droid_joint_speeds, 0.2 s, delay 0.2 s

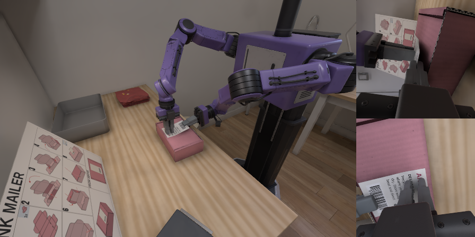R joints 113 15 48 86 -43 -62 -23, 539 -57 79, 4 10 -99, 100 5 4, 13. L joints 90 -15 48 100 -108 -135 98, 452 -72 78, 98 6 -17, -17 0 -98, 0. Torso joints 742. Base. Camera 707 511 550, -29 -77 -57, -92 38 -5

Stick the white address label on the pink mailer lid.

[0.00, 0.00, 0.00, 0.00, 0.00, 0.00, -0.01, 0.86, 0.02, 0.01, 0.02, 0.03, 0.02, -0.02, 0.01, 0.84, -0.001, 0.000, 0.000, 0.00]
